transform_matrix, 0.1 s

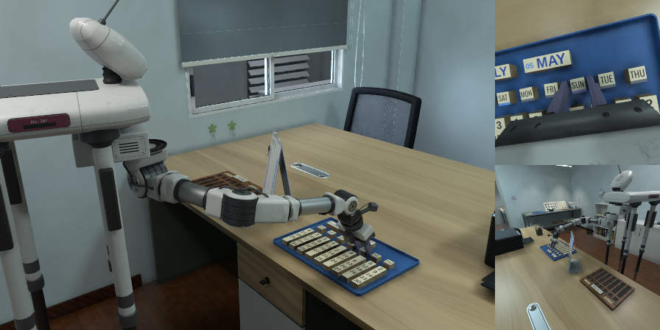R 882 -233 776, 45 12 -88, 27 -96 0, 35. Base. Camera 64 -1351 1558, 33 88 -34, 93 -36 -3
matrix: 0.849 0.271 0.453 0.882 0.241 -0.963 0.124 -0.233 0.470 0.003 -0.883 0.776; gripper: 0.035
base: 0.000 0.000 0.000

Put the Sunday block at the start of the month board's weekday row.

matrix: 0.849 0.271 0.453 0.881 0.241 -0.963 0.124 -0.233 0.470 0.004 -0.883 0.775; gripper: 0.018
